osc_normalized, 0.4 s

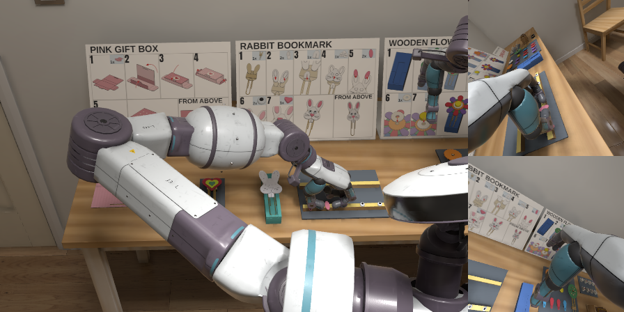R 705 -51 292, 0 0 -100, 100 0 0, 119, tips 21 -14 152, 30 130 154, 6 130 155. L 563 154 19, 0 0 -100, -25 97 0, 6, tips 25 -39 133, 26 -77 135, 8 -54 93. Base. Camera -373 231 1049, 72 13 -68, 17 -99 -1

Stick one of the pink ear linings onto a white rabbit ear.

[0.000, 0.000, 0.000, 0.000, 0.000, 0.000, -1.00, 0.000, 0.000, 0.000, 0.000, 0.000, 0.000, 0.000, 0.000, 0.000, -0.001, -0.004, -0.006, 0.000, 0.000, 0.000, 1.00, 0.000, -0.035, -0.001, 0.000, 0.023, 0.000, 0.000, 0.000, 0.000, 0.000, 0.000, 0.000]
